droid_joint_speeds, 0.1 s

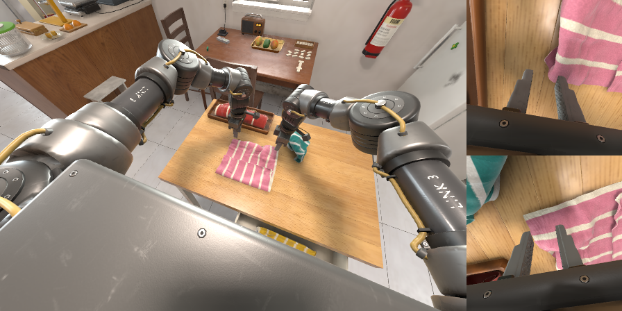R joints 87 -10 -126 48 -56 21 67, 614 -10 907, 2 7 -100, -100 2 -1, 31. L joints 88 13 -123 63 -59 13 -127, 619 206 901, 0 0 -100, -100 3 0, 31. Torso joints 838. Base. Camera 114 27 1520, 50 20 -84, 37 -93 0

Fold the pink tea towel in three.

[-0.05, -0.03, -0.08, -0.15, 0.12, 0.13, -0.19, 0.72, -0.07, -0.15, -0.05, -0.34, 0.03, 0.13, -0.08, 0.75, 0.001, 0.000, 0.000, 0.00]
